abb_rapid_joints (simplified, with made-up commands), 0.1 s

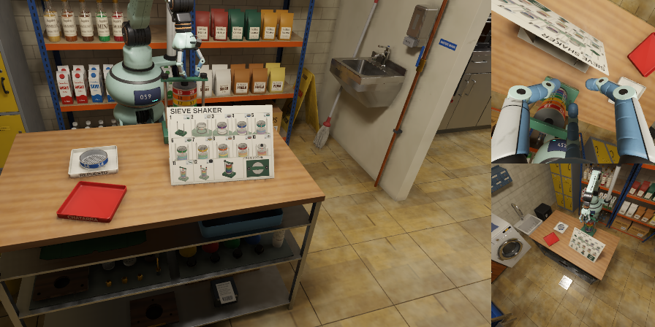R joints 2 25 73 1 64 110, 611 -16 375, 23 0 -97, -37 -93 -8, 46, tips 0 -31 147, 27 15 146, -27 16 147. Torso joints 309. Base. Camera 1791 -581 879, -66 49 -57, 55 83 8
MoveAbsJ [1.7,25.1,72.6,0.5,64.0,110.5], v10, fine, tool0;
g_MoveTo 46.0;
Set_thumb [0.0,-30.9,146.9];
Set_index [26.7,15.2,146.4];
Set_middle [-27.2,15.6,146.8];
Set_torso [308.6];
Set_base [0.0,0.0,0.0];

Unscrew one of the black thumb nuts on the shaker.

MoveAbsJ [2.4,19.9,78.8,0.5,67.1,126.6], v300, fine, tool0;
g_MoveTo 45.7;
Set_thumb [0.0,-30.5,146.1];
Set_index [26.6,15.2,146.2];
Set_middle [-26.8,15.6,146.1];
Set_base [-0.1,0.0,0.0];
